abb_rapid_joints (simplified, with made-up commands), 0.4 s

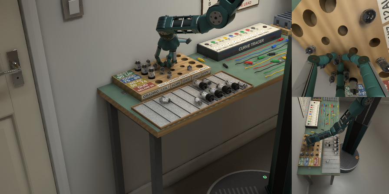R joints 38 24 55 -47 -70 -84, 395 -352 54, 7 -14 -99, 48 87 -9, 19, tips 0 -20 152, 11 7 150, -17 10 152. Torso joints 824. Base. Camera 588 1357 859, -4 -87 -49, -100 8 -4
MoveAbsJ [37.9,23.8,55.3,-46.6,-69.9,-83.6], v10, fine, tool0;
g_MoveTo 18.8;
Set_thumb [0.0,-20.2,152.3];
Set_index [11.4,6.6,150.3];
Set_middle [-17.1,9.9,152.5];
Set_torso [823.6];
Set_base [0.0,0.0,0.0];

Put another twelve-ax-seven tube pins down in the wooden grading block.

MoveAbsJ [37.9,23.7,55.4,-46.6,-69.9,-83.6], v10, fine, tool0;
g_MoveTo 30.0;
Set_thumb [0.0,-24.8,152.5];
Set_index [18.9,11.4,151.3];
Set_middle [-21.7,12.2,152.4];
